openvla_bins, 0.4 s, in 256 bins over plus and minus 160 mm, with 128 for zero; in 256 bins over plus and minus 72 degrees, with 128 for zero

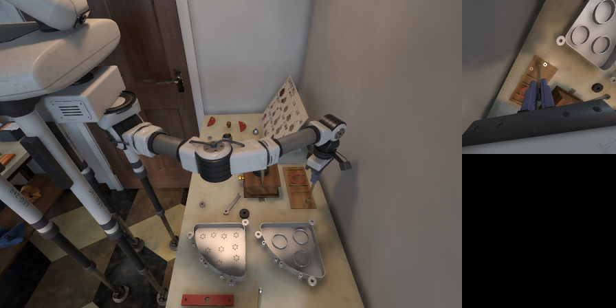R 306 88 819, 4 74 67, -72 49 -50, 9. Base. Camera 786, -5 -74 -67

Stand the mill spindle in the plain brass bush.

98 82 107 127 114 115 0 128 128 128
